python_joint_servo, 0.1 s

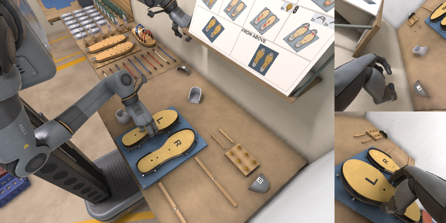R joints -26 4 -40 107 -43 -100 117, 302 -176 906, 2 3 -100, 7 -100 -3, 51, tips 16 11 124, 27 80 125, 6 77 125, -13 42 57. L joints 65 50 -79 90 78 -32 -18, 653 79 1057, 21 5 -98, -37 93 -3, 12, tips 17 -26 107, 26 -66 109, 6 -44 75, -13 -40 66. Torso joints 861. Base. Camera 199 -577 1529, 27 54 -79, 86 -51 -6
right.servo_j([-0.450, 0.075, -0.699, 1.868, -0.753, -1.745, 2.045])
right.gripper.move(0.051)
right.move_thumb(0.016, 0.011, 0.124)
right.move_index(0.027, 0.080, 0.125)
right.move_middle(0.006, 0.077, 0.125)
right.move_ring(-0.013, 0.042, 0.057)
left.servo_j([1.126, 0.880, -1.381, 1.574, 1.360, -0.561, -0.306])
left.gripper.move(0.012)
left.move_thumb(0.017, -0.026, 0.107)
left.move_index(0.026, -0.066, 0.109)
left.move_middle(0.006, -0.044, 0.075)
left.move_ring(-0.013, -0.040, 0.066)
torso.move(0.861)
base.move(0.000, 0.000, 0.000)

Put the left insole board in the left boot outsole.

right.servo_j([-0.451, 0.081, -0.697, 1.843, -0.750, -1.715, 2.061])
right.gripper.move(0.037)
right.move_thumb(0.017, 0.025, 0.122)
right.move_index(0.026, 0.073, 0.124)
right.move_middle(0.006, 0.070, 0.123)
right.move_ring(-0.013, 0.041, 0.058)
left.servo_j([1.126, 0.880, -1.381, 1.573, 1.361, -0.560, -0.308])
left.move_thumb(0.017, -0.027, 0.107)
left.move_index(0.026, -0.067, 0.109)
